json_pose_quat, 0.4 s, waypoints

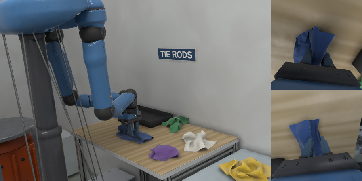R 374 -40 914, 0 0 -100, -100 0 0, 28. L 422 96 877, 0 0 -100, 100 -1 0, 31. Base. Camera -632 -1452 1544, 58 78 -22, 79 -61 -9
{"right": {"position": [0.374, -0.040, 0.914], "rotation": [0.000, -0.706, 0.708, 0.000], "gripper": 0.028}, "left": {"position": [0.422, 0.096, 0.877], "rotation": [0.002, 0.710, 0.704, 0.002], "gripper": 0.031}, "base": [0.000, 0.000, 0.000]}

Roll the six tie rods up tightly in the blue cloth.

{"right": {"position": [0.391, -0.030, 0.922], "gripper": 0.064}, "left": {"position": [0.423, 0.096, 0.876], "rotation": [0.001, 0.710, 0.704, 0.001], "gripper": 0.029}}
